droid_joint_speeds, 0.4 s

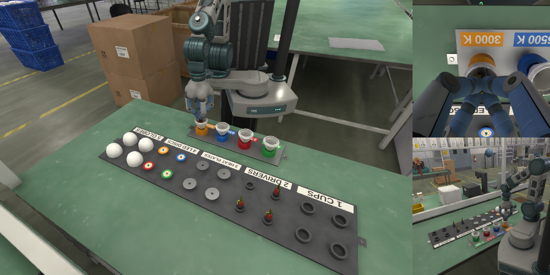R joints 102 -77 -10 144 0 46 -39, 225 -258 94, 0 0 -100, 97 23 0, 1, tips 0 -9 157, 10 0 157, 0 11 157, -10 0 158. Torso joints 538. Base. Camera 926 -265 575, -75 3 -66, 7 100 -3

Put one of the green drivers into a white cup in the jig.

[-0.01, 0.01, 0.06, 0.04, 0.00, -0.10, 0.00, 1.00, 0.000, 0.000, 0.000, 0.000, 0.000, 0.000, 0.000, 0.000, 0.000, 0.000, 0.000, 0.000, 0.000, 0.000, 0.000, 0.000]
